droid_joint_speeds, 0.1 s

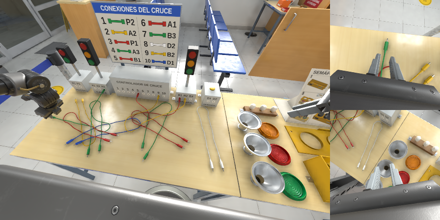R joints 143 71 -124 127 -68 18 -75, 441 -374 297, 30 30 -91, 71 -71 0, 26. L joints 96 71 -123 87 -69 -30 10, 437 706 55, 7 54 -84, 99 -14 0, 25. Torso joints 727. Base. Camera 125 12 616, 62 10 -78, 16 -99 0

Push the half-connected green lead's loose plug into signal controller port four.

[0.00, 0.00, 0.00, 0.01, 0.00, 0.00, 0.01, 0.76, -0.13, 0.00, -0.02, -0.36, 0.32, 0.11, -0.36, 0.78, -0.001, 0.000, 0.000, 0.00]
